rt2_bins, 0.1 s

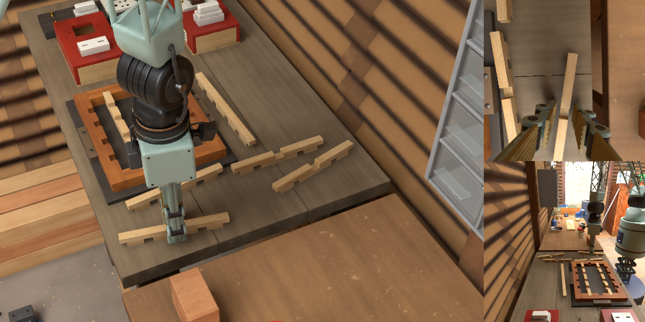R 480 286 30, 0 0 -100, -17 -98 0, 31. Camera 282 -473 955, 29 65 -70, 91 -41 -1

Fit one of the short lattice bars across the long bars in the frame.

0 128 128 128 128 128 128 255
